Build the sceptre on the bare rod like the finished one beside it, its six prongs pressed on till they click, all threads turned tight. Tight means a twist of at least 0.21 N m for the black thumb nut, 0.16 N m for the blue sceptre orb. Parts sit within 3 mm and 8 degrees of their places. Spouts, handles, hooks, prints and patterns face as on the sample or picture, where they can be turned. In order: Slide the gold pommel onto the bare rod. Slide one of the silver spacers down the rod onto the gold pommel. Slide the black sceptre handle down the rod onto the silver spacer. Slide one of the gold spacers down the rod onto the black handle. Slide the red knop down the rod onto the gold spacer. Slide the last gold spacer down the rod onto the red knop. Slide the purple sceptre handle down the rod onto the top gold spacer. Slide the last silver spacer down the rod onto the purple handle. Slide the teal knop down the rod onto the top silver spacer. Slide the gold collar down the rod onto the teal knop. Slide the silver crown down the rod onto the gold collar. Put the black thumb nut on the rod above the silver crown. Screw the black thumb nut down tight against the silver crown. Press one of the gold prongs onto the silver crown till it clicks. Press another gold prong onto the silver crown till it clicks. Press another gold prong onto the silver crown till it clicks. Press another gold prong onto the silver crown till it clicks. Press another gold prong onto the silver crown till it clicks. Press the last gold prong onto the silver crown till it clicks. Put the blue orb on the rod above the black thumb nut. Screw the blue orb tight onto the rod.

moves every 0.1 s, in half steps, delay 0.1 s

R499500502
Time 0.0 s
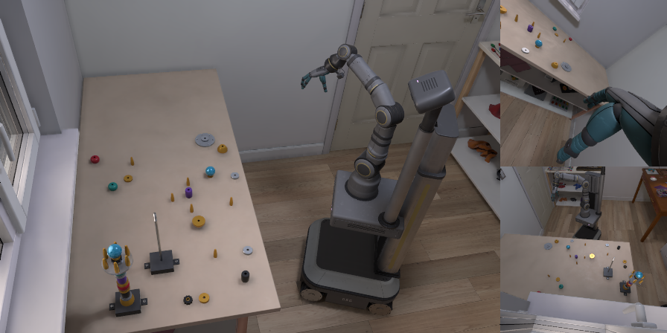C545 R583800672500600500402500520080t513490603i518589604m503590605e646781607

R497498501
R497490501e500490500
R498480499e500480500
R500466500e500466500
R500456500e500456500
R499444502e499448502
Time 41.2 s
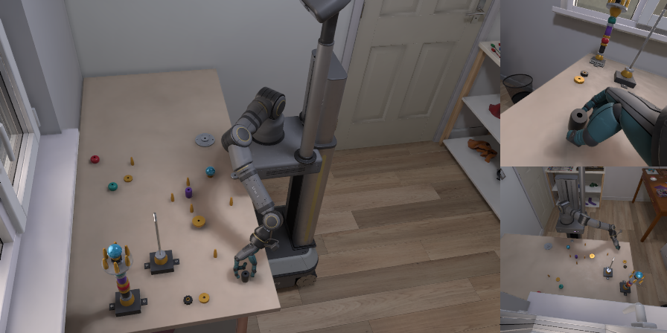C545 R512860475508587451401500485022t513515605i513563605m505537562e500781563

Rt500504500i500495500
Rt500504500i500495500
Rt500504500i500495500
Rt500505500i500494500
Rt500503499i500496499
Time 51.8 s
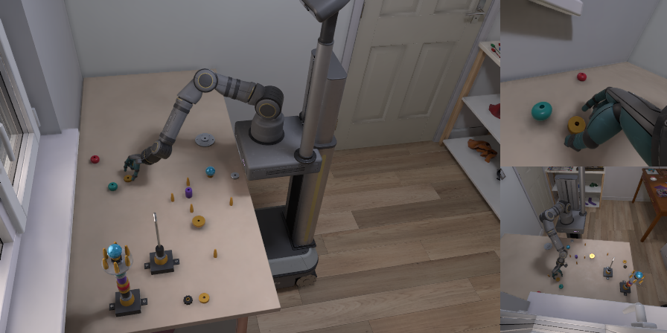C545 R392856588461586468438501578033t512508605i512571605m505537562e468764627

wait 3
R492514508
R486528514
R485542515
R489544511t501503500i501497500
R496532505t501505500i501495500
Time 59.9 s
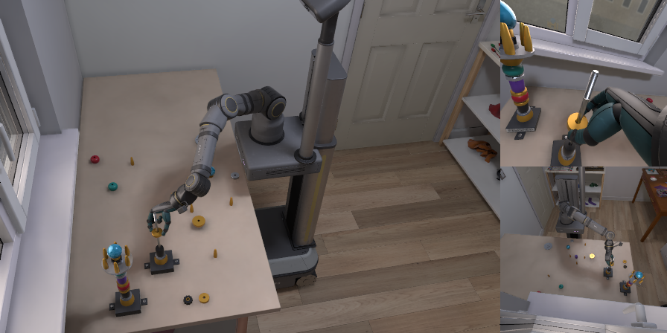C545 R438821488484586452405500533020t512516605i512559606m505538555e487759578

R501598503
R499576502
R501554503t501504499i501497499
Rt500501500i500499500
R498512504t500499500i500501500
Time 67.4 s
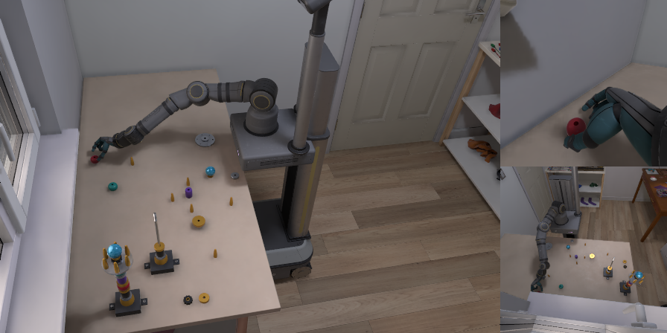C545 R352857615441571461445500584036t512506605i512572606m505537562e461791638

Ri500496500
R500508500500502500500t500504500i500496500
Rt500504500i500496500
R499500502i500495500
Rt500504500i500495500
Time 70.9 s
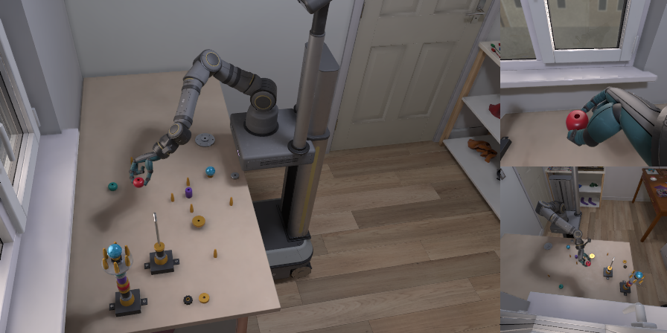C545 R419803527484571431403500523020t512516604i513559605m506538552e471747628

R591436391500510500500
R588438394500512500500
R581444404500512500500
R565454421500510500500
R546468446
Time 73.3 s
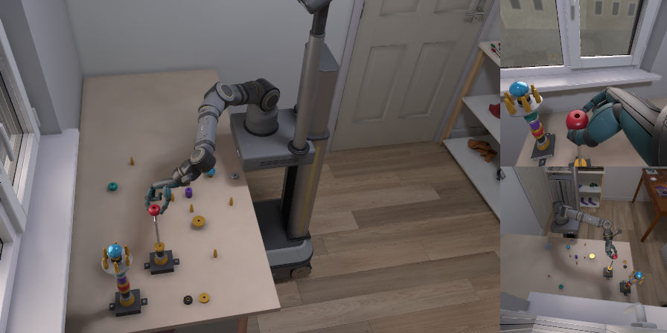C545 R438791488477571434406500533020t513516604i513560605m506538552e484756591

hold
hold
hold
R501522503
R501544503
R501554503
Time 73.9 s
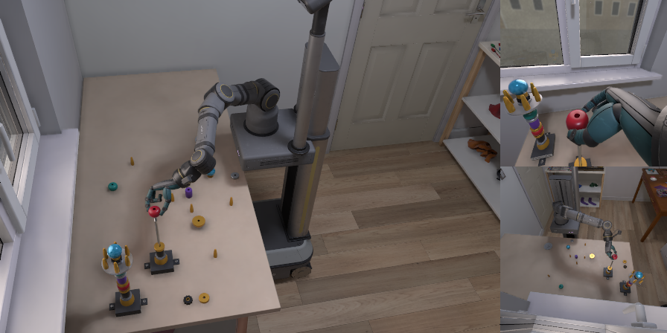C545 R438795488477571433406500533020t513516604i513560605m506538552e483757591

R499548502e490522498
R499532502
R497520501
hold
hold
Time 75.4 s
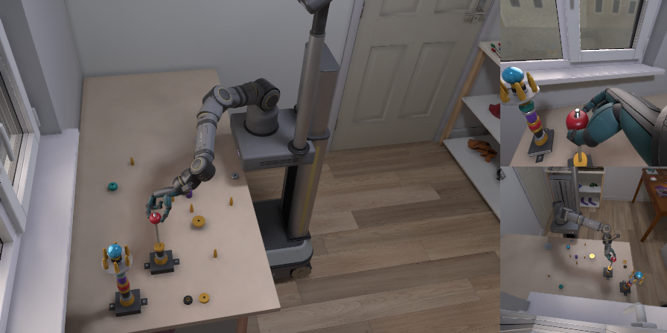C545 R438801488477571433406500533020t513516604i513559605m506538552e482760590

R504500500
R504500502
R505500504
R501500507
hold
R498500506
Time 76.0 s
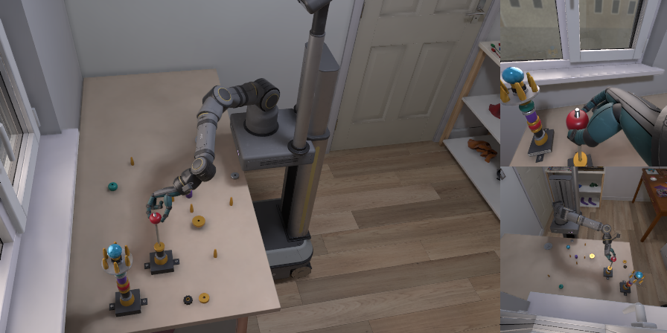C545 R438801488477571433406500533020t513516604i513560605m506538552e482760590

R496500505
R495500502
R497502501
R500504500
hold
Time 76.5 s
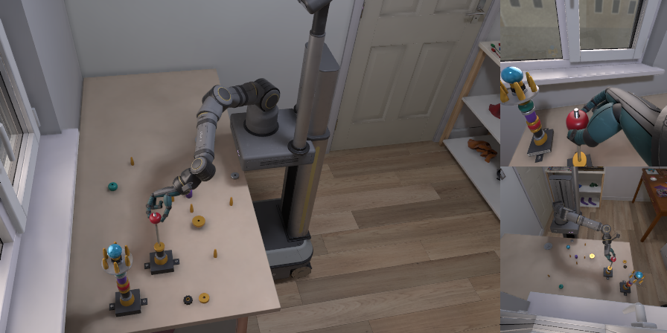C545 R438801489477571433406500533020t513516604i513560605m506538552e482760591

hold
R499500502
hold
hold
R499532502
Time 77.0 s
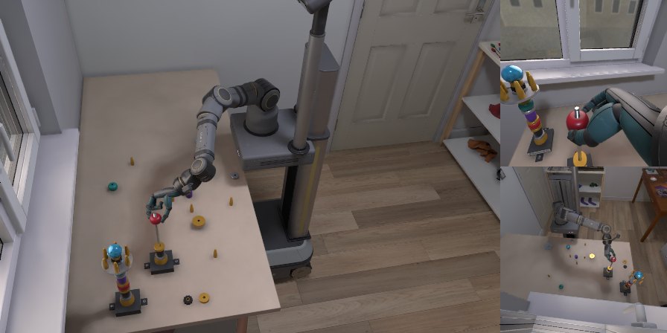C545 R438802488477571433406500533020t512516604i513560605m506538552e482760590

R499568502
R499608502
R499630502
R499634502e496566483
R501628503
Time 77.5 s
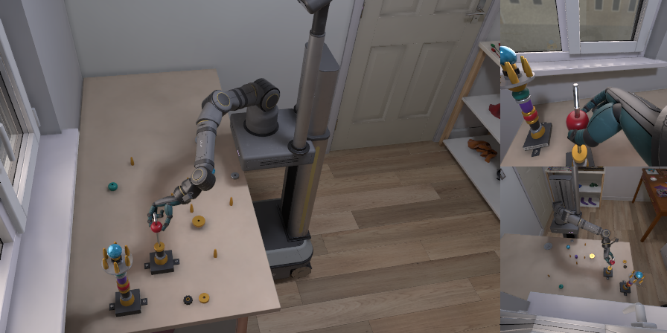C545 R438815488477571433406500533020t512516604i513560605m506538552e481765589

R501602503
R501574503t501509499i501490498
R501540503t500503500i500497500
R499518502t500499500i500501500
Rt500499500i500501500
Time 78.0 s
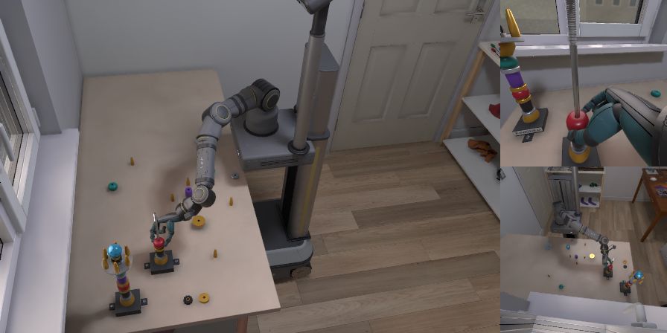C545 R438834488477571433406500533021t512515604i512560605m506538552e482775586

Rt500498500i500502500
Rt500498500i500502500
Rt500495500i500507500m500500502
Rt500494500i500508500m500499505
Rt500496500
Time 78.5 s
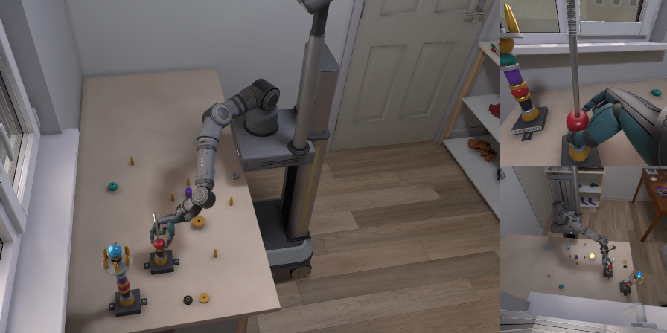C545 R438835488477571433406500533028t512511604i512566605m506538553e482776586

Rm500500505
R500498504m500500505
R507490525t500499500i500501500
R518482551500498500500m500499503
R534478575500486500500
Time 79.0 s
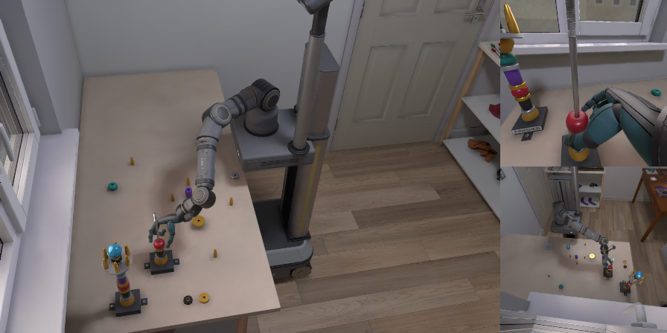C545 R438835489477571433406500533033t512508604i512571605m506537561e481775586

R549478585503472499500
R562488580505460498500e460424585
R570494570507454499500e470438578
R586502564512454498500e479450567
R601506564513458499500e481464561
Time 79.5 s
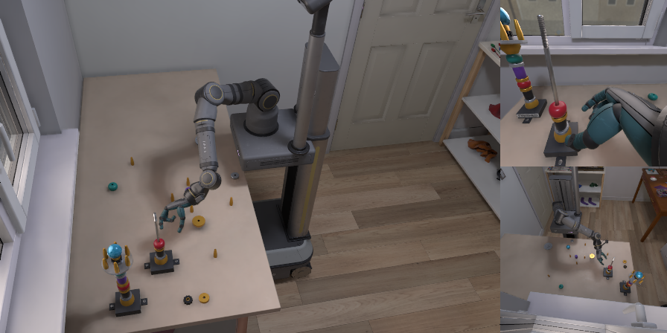C545 R448832503488572432401500516033t512508604i512571605m506536562e474761600

R616508566513472499500e489474543
R624510567513488499500e499480519
R626510566513510499500e514486486
R624510562514528497500e515510465
R615510557513540499500e500560454
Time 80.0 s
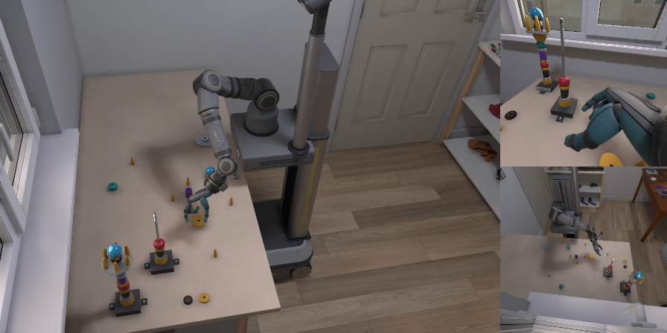C545 R470833515500578437400500500033t512508604i512571605m506536562e472755607

R603508549512546498500e485614453
R590506544512548498500e482652454
R577506539510548498500e496670453
R560504532508542497500e510648461
R544506525508532497500e516616472
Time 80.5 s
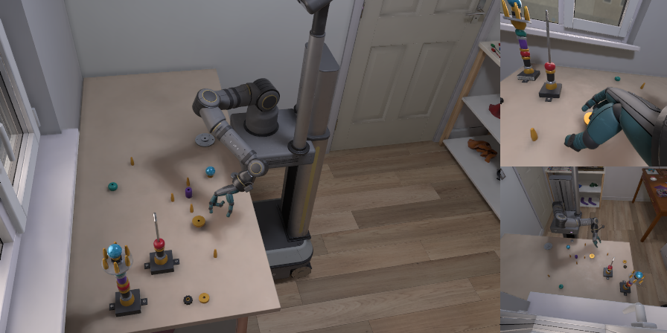C545 R490835525483582446405500530033t512508604i512571605m506536562e471780597

R525504517505520498500e517570481
hold
hold
hold
hold
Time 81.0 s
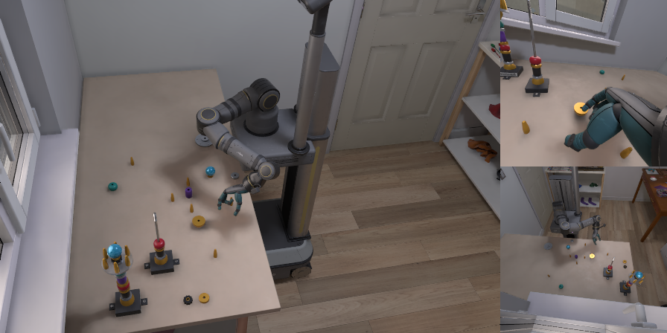C545 R495836527478584451409500541033t512508604i512571605m506536562e473789595

hold
B500505500
B500516500
B500529500
B500541499
B500551499
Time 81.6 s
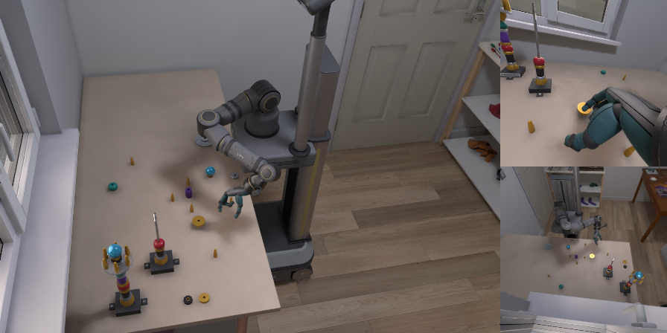C545 R496836523478584450409500541033t512508604i512571605m506536562e474789590

B500560499
B500567499
B500571499
B500572499
B500570499
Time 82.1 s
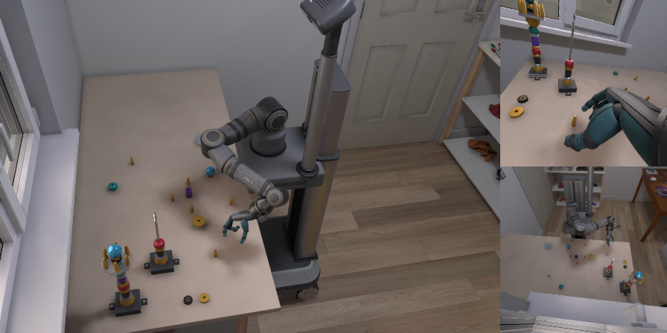C545 R502836490478584451409500541033t512508604i512571605m506536562e482789554

B500567499
B500561499
B500553499
B500542499
B500530499
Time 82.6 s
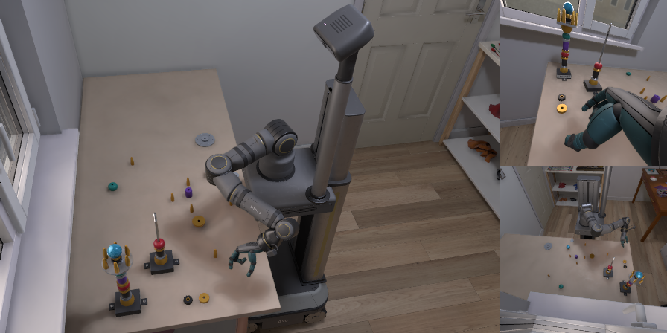C545 R508836460477584451409500542033t512508604i512571605m506536562e487789526

B500518500
hold
hold
hold
R472514499 B500501500
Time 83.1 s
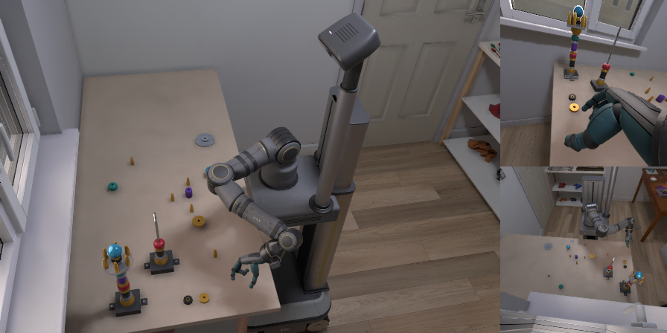C545 R509836454477584451409500542033t512508604i512571605m506536562e488789522

R443530496503502499500
R407546494505504498500
R385558495e473508545
R376566496505504498500e475514544
R382572496505502498500e479518541
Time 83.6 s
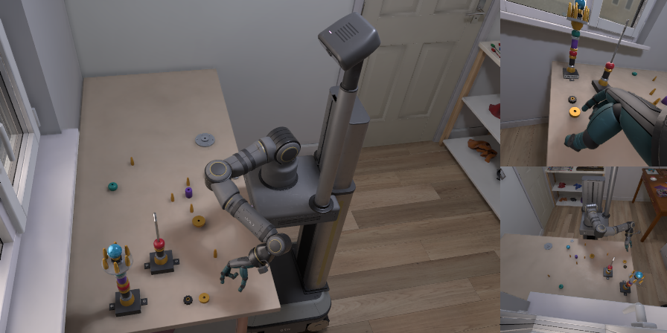C545 R496843453477585453410500543033t512508604i512571605m506536562e484790528

R410570497e490522524
R442564500
R472544499
hold
hold
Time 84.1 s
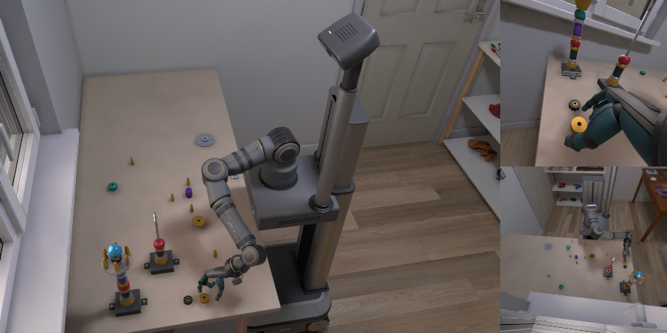C545 R482855452478587455410500544033t512508604i512571605m506536562e483793531

hold
hold
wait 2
R488512512
R479526519
R476540520
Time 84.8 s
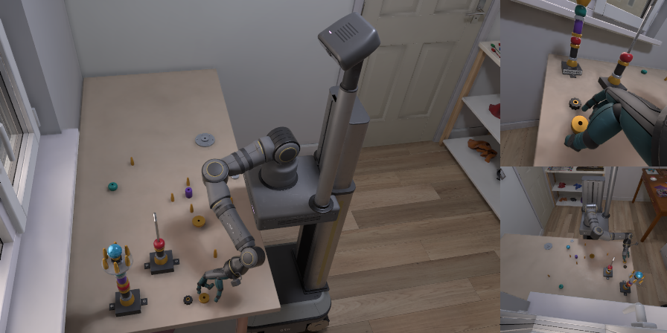C545 R480858453478586455410500544033t512508604i512571605m506536562e483794532

R482544516t500503500i500498500
R490534509t500505500i500496500
Ri500495500
Rt500505500i500495500
R499502502i500495500
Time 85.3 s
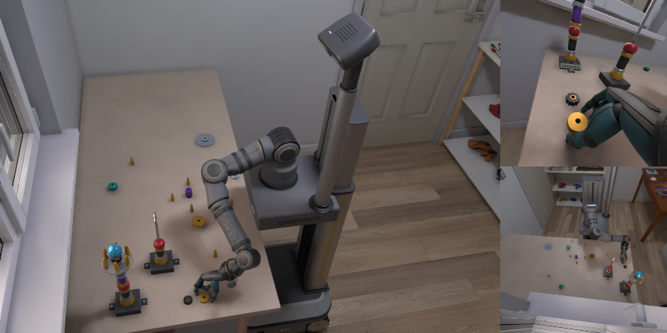C545 R478863455478586455410500544027t513511604i512566605m506536562e482795533

R499502502500502500500t500504500i500495500
Rt500504500i500494500
Rt500504500i500494500
Rt499505500i500494500
Ri500493500
Rt499501500i500495500
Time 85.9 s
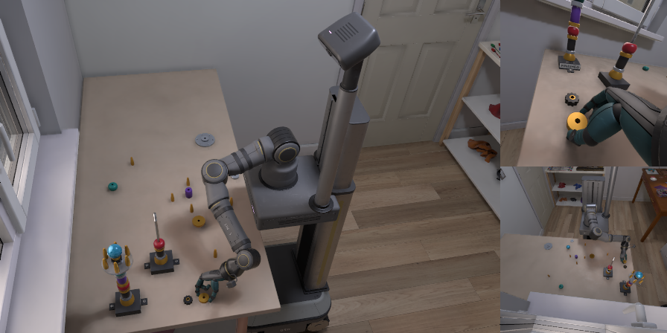C545 R478863455477586455410500545020t513516605i513561606m506536562e483795533

R500486500501496498500t500504499i501493498
R499460502501492498500t500509498i501489497m500500498
R493434506499484497500t501513497i502487496m500500497e479464535
R486422512498470499500t501510498i501492498e472454556
R482424518498460499500t501506499i501495499m500500497
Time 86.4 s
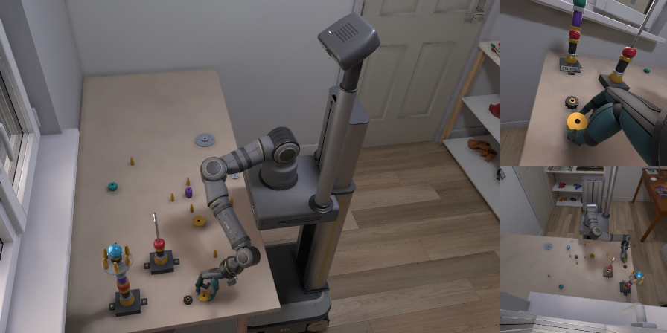C545 R478859455479587455409500542018t513516604i513558605m506536560e481793534

R478432521500452500500i500495499m500500497
R477440523500450500500
R478444521500448500500m500500498
R477444523500448500500
R477444523500448500500
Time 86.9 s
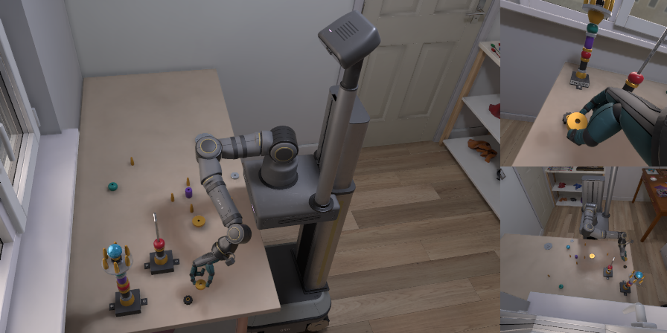C545 R475846458494587450401500513019t513516604i512559605m506536557e476782550

R475442524498448499500
R475440524498448499500
R471436527498448499500
R471432529498448499500e523446585
R468428530498448499500
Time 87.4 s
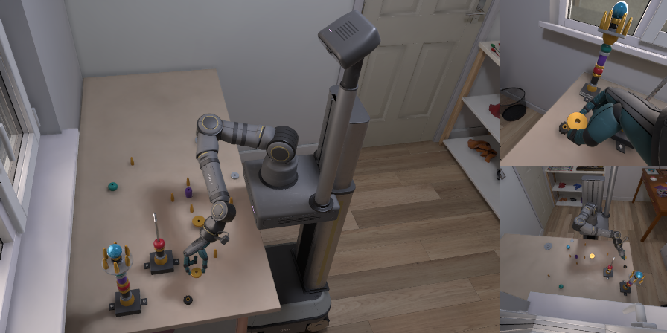C545 R471835463511586451402501478019t513516604i512559605m506536556e476771567

R465422533498448499500
R460412538498448499500e542426556
R454400542498450499500i501494499m500501500e537448557
R448386546497454501500t500506499m500501499e524492558
R443378548497458501500t500507499i501493499e511530557
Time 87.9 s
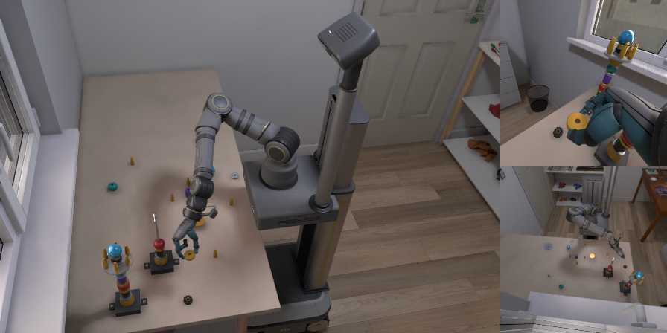C545 R463818470529586459417501444019t513516604i512559605m506537556e484758582

R443376554496468498500i501494499e505544550
R440378560t500508499i501492498e506532537
R436386564498496499500t500509499i501491498m500500499
R430396568500514500500t500510499i501490498m500500498
R429418566502530501500t501512498i502489497
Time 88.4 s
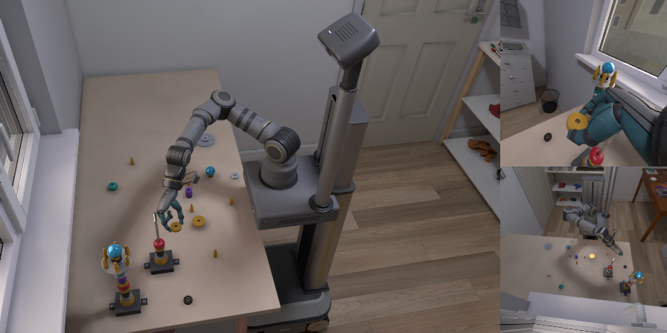C545 R453797480535585462427500432019t513516604i513558605m506537555e485763589

R432446560502542501500t501510498i501490498
R440474551502546501500t501506499i501494499e532456518
R446494542502548501500i500495499m500500501e531458513
R455506535502544501500e527460507
R465510527502536501500t500506499m500500502e523464503
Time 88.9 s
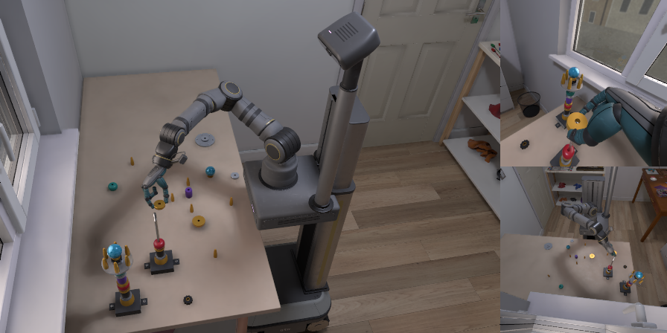C545 R439786492524586455411500454019t513516604i513559605m506537554e492754593

R475510518501526503500e515474500
hold
hold
hold
hold
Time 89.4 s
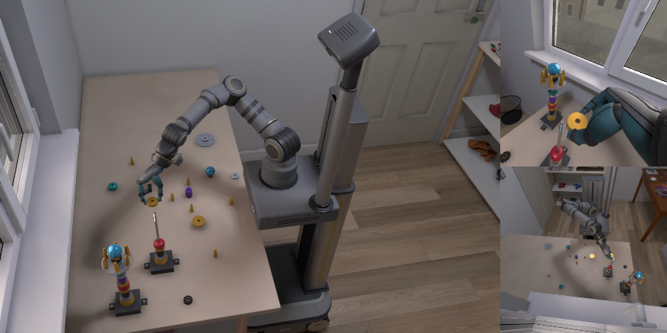C545 R435788495516587453405500467019t513516604i512559605m506537555e494751594

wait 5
R507500483
R512504466
R515514459
R513524464
R507528477
